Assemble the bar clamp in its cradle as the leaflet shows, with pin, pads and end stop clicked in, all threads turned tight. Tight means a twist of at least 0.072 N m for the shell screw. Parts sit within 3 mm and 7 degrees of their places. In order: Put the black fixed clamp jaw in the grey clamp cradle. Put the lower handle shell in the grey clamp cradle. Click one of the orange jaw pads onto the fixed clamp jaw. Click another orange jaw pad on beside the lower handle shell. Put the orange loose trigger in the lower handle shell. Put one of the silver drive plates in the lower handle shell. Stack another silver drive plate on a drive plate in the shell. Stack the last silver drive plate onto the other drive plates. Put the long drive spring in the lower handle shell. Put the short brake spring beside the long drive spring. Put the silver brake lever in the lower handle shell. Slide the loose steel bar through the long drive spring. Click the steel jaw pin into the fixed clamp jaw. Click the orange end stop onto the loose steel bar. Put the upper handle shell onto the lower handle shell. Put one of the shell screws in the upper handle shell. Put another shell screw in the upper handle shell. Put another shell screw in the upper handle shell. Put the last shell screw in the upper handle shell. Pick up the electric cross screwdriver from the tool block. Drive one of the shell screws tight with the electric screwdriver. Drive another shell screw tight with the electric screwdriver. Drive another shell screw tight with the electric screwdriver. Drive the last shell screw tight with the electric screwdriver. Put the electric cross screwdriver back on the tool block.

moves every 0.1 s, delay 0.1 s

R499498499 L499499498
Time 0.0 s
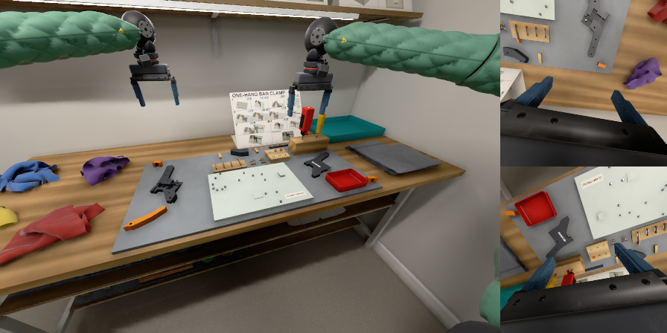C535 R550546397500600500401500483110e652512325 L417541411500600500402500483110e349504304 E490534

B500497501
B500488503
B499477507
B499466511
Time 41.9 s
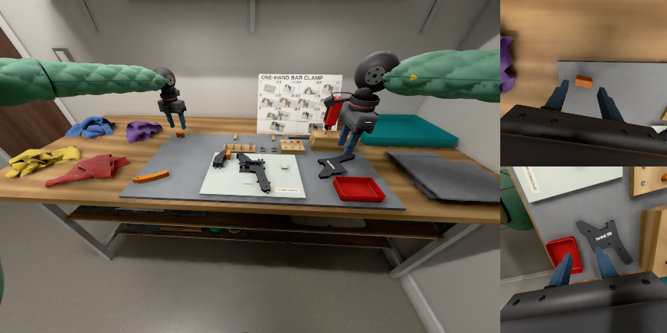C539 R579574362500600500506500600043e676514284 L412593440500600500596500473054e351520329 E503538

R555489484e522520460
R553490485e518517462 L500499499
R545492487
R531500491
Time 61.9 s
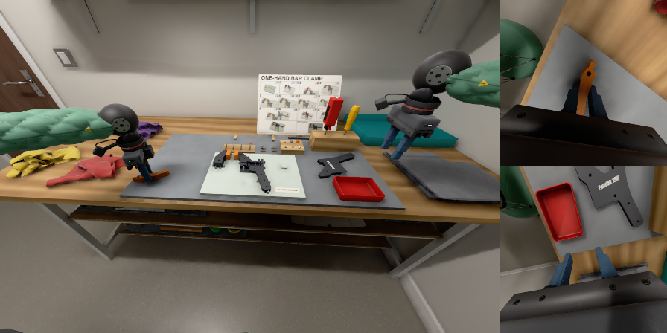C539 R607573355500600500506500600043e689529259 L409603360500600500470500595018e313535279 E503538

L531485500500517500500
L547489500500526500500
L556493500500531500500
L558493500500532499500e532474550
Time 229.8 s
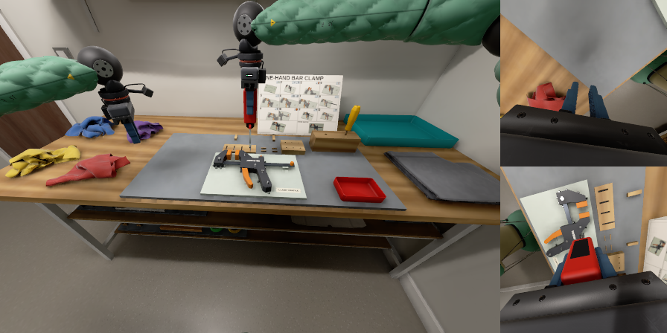C539 R499552386501600500505500600042e616493333 L404573374500600500545500411021e317537285 E503539

R494506496e491506507
R500501499e494504505
R501498499
hold
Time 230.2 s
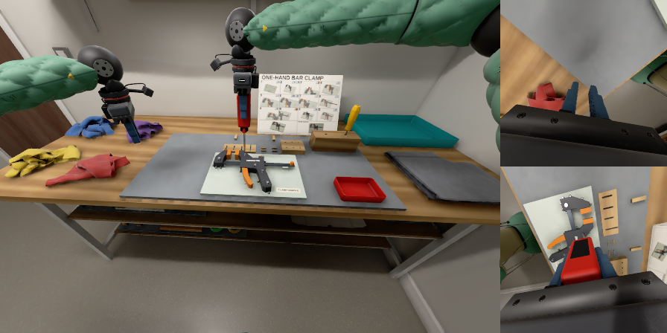C539 R496555384500600500505500600042e612493335 L404573374500600500545500411021e316537285 E503538

hold
hold
hold
hold
R502497499
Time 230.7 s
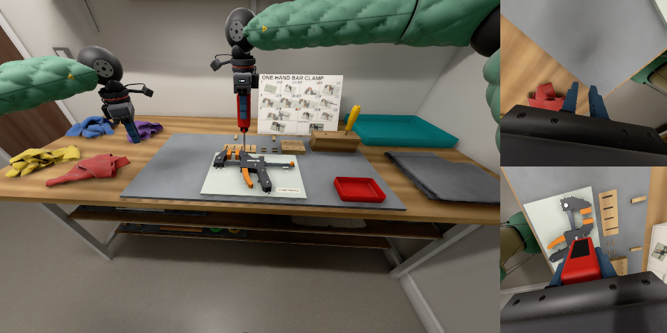C539 R495555384500600500505500600042e612493335 L404573374500600500545500411021e317537285 E503538

R502497499
hold
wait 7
R501500499
R501503498500500499500
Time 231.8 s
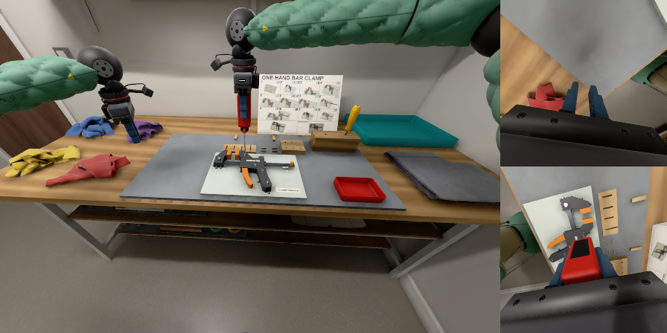C539 R496555384500600500505500600042e612493335 L404573374500600500545500411021e316537285 E503538

R501505498
R500505499
R501505499
R501505499
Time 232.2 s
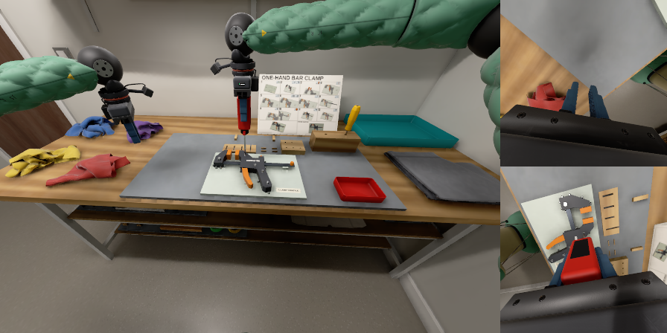C539 R496557384501600500505500600042e612494335 L404573374500600500545500411021e317537285 E503538

R501505498
R501506498
R501505499
hold
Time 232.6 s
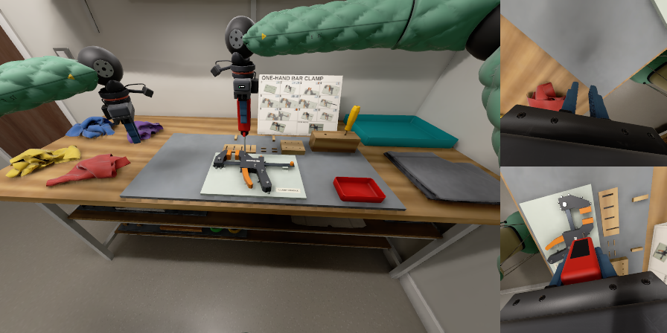C539 R496558385501600501505499600042e612495336 L404573374500600500545500411021e316537285 E503538

R501505499
hold
hold
hold
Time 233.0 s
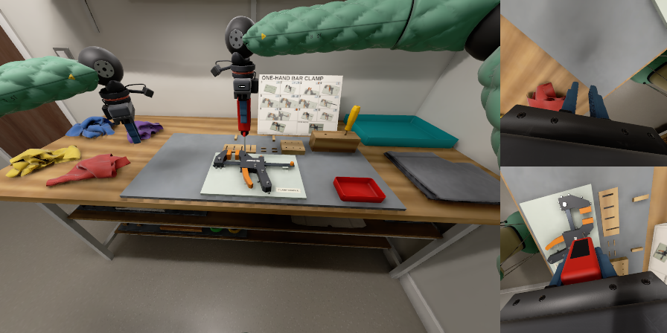C539 R496558385501600500505500600042e612495336 L404573374500600500545500411021e317537286 E503538

hold
hold
hold
hold
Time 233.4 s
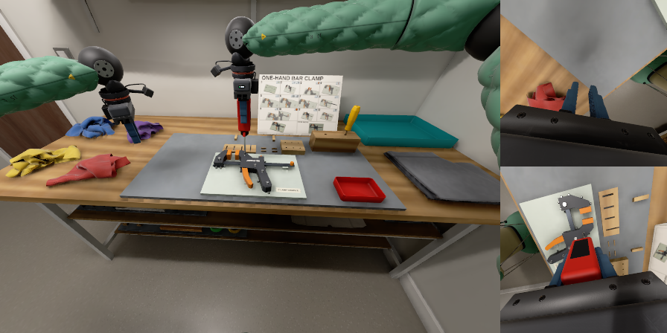C539 R496559385501600500505500600042e612495336 L404573374500600500545500411021e317537286 E503538

hold
hold
R501504498
R501505498
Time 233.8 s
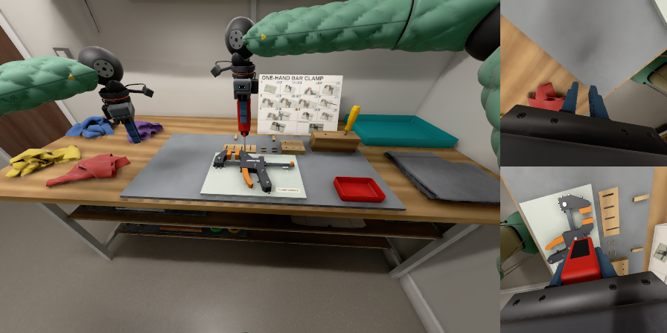C539 R496559385501600500505500600042e612495336 L404573374500600500545500411021e317537285 E503538

hold
hold
hold
hold
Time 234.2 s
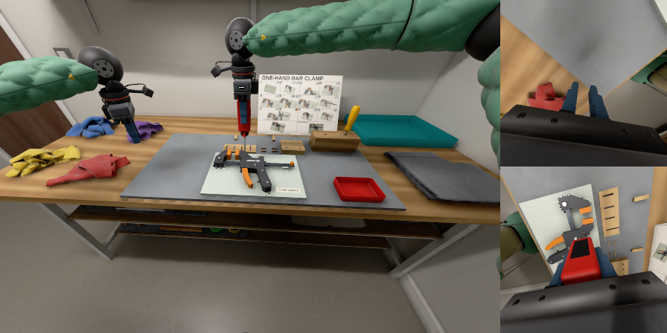C539 R496559385501600500505500600042e612495336 L404573374500600500545500411021e317537286 E503538

hold
hold
hold
hold
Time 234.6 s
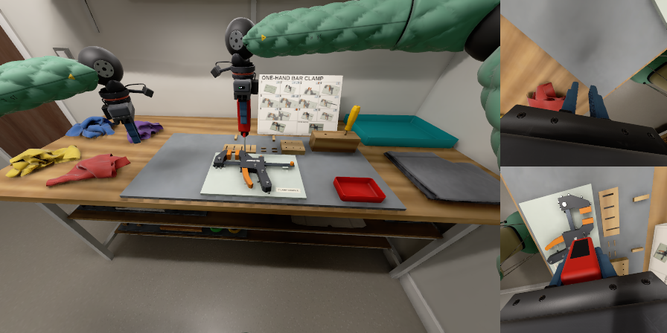C539 R496559385501600500505500600042e612495336 L404573374500600500545500411021e317537285 E503538

R501505499
hold
hold
R501504498
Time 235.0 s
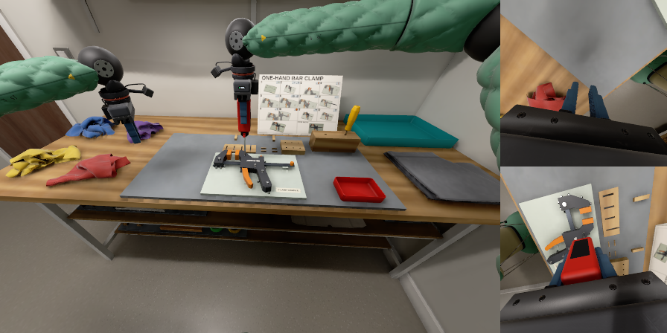C539 R496559385501600500505500600042e612495337 L404573374500600500545500411021e317537286 E503538

hold
hold
R501505498
hold
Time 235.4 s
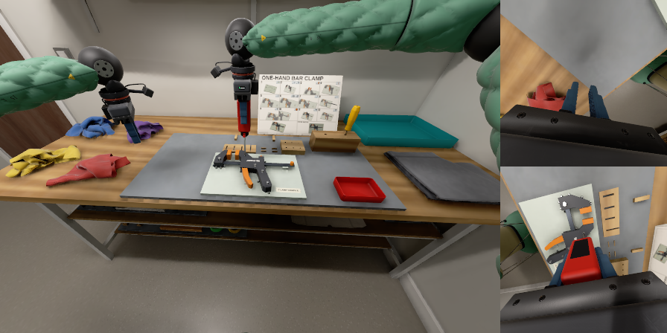C539 R496559385501600500504500600042e612495336 L404573374500600500545500411021e317537285 E503538

hold
hold
hold
R502504498
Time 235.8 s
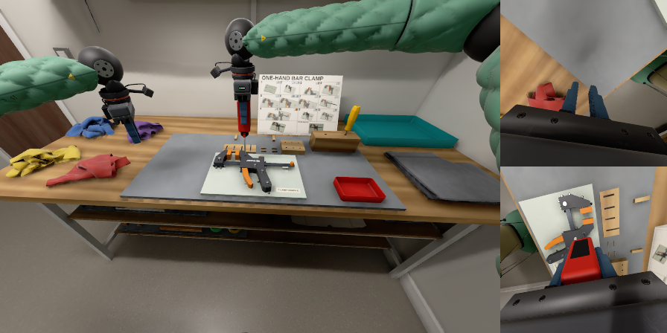C539 R496559385501600500503500600042e612495337 L404573374500600500545500411021e317537286 E503538

hold
hold
hold
R501503499
R501501499
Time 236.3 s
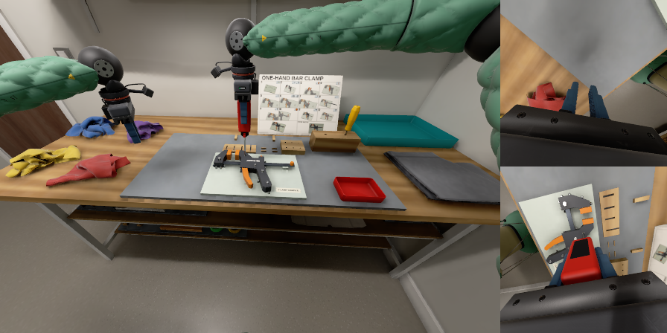C539 R496559385501600500504500600042e612495336 L404573374500600500545500411021e317537286 E503538

R501500498
R501499498
R501498498
hold
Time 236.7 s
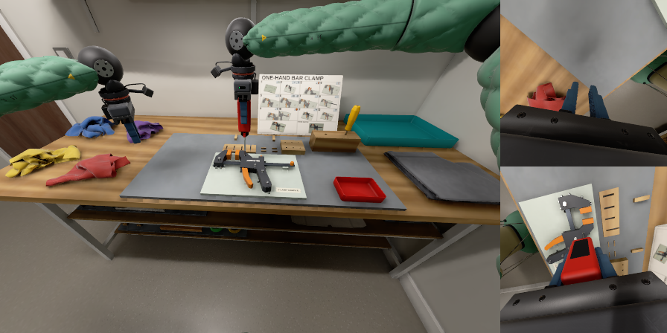C539 R496559385501600500504500600042e612495336 L404573374500600500545500411021e317537285 E503538

R501498498500498500500
R501498498500492500500
R501497498499490500500
R501498499499493500500
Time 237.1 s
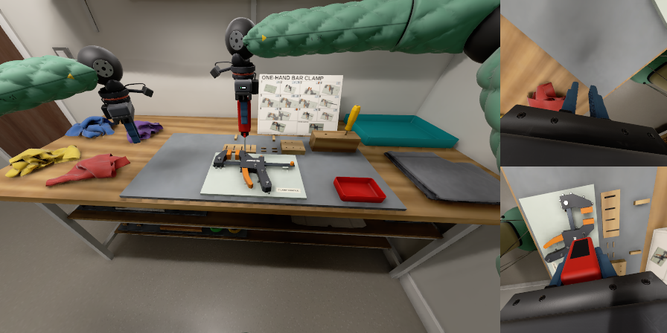C539 R496559384501600501497500600042e613496336 L404573374500600500545500411021e317537285 E503538

hold
hold
R501494498
R501490498
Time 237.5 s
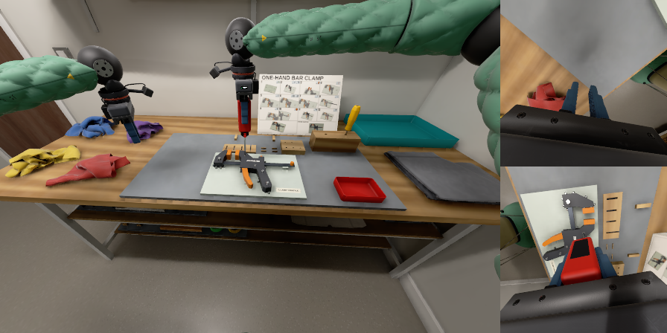C539 R496559384501600500493500600042e613497337 L404573374500600500545500411021e316537285 E503538

R501487498
R501487498
R503485495500501500500
R506485490500502500500
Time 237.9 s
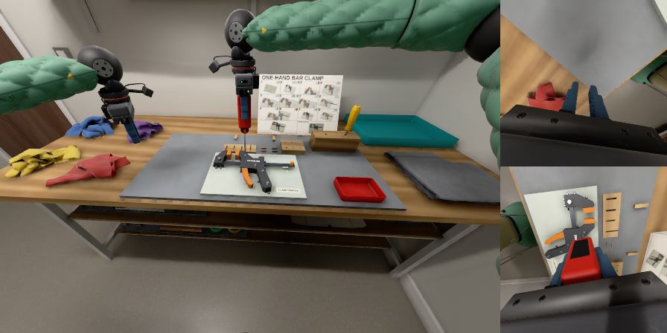C539 R496555384501600500493501600042e612495336 L404573374500600500545500411021e316537285 E503538

R512490480500504500500
R518498471500506500500e517497490
R520502468500506500500e520497488
R518503470500506500500
